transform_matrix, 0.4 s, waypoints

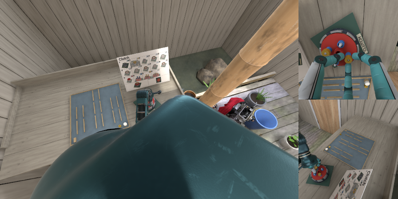R 312 -341 96, 0 -1 -100, -37 93 -1, 25, tips 0 -21 152, 18 10 152, -19 11 153. Base. Head -53 63. Camera 69 -51 885, 28 -36 -89, -79 -61 0
matrix: -0.930 -0.369 0.001 0.312 -0.369 0.930 -0.005 -0.341 0.001 -0.005 -1.000 0.096; gripper: 0.025; thumb: 0.000 -0.021 0.152; index: 0.018 0.010 0.152; middle: -0.019 0.011 0.153
base: 0.000 0.000 0.000
head: -0.918 1.097

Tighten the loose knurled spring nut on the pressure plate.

matrix: -0.930 -0.367 0.001 0.311 -0.367 0.930 -0.004 -0.340 0.001 -0.004 -1.000 0.095; gripper: 0.023; thumb: 0.000 -0.019 0.153; index: 0.016 0.009 0.152; middle: -0.016 0.009 0.153
head: -0.916 1.097
